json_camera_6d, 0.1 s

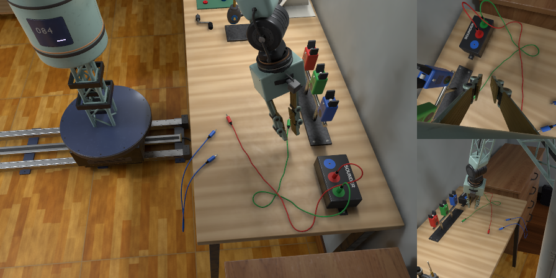R 242 -29 1020, 30 69 66, -91 41 -2, 28. Camera 920, -2 -56 -82
{"arm": {"position": [0.242, -0.029, 1.020], "rotation": [0.287, 0.592, -0.753, -0.910, 0.414, -0.022], "gripper": 0.028}}

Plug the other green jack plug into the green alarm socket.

{"arm": {"position": [0.247, -0.040, 1.035], "rotation": [0.182, 0.689, -0.702, -0.960, 0.278, 0.024], "gripper": 0.028}}
